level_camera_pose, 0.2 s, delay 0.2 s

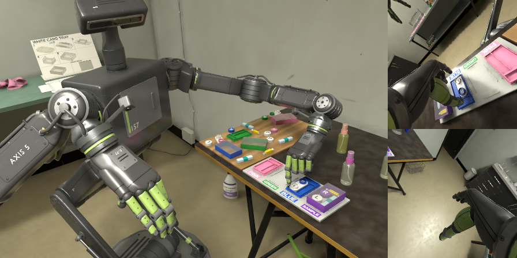R -119 371 428, 0 100 0, 85 0 -53, 96, tips 15 -12 123, 21 106 124, 4 106 125, -13 107 122, -28 104 102. L 279 564 775, 3 99 -11, 84 3 54, 52, tips 15 -1 125, 15 -92 126, 6 -43 74, -10 -40 66, -22 -39 59. Base. Camera 620, -4 44 90, 100 8 0
R470593357500600500585500447096t500500500i500500500m500500500r500500500l500500500 L570641444503599489584503554052t500500500i500500500m500500500r500500500l500500500 B500500500

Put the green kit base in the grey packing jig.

L564635458503600491584503554067t500511499i500490499l501500500
